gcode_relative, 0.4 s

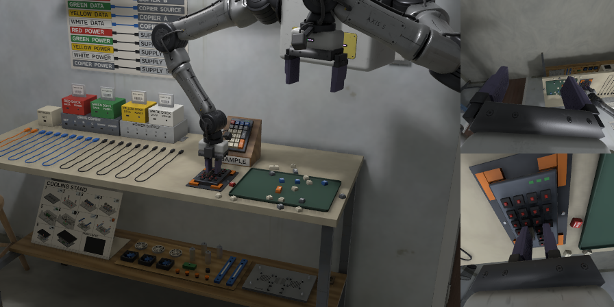R 98 -398 49, 0 0 -100, -31 95 0, 22. L 524 225 537, 0 0 -100, 0 -100 0, 94. Base. Camera 1516 783 800, -74 -58 -35, -62 79 1

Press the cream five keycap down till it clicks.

T1 G91 G1 X-5.8 Y15.1 Z17.1 A-0.2 B-0.1 C-2.2 S26.6
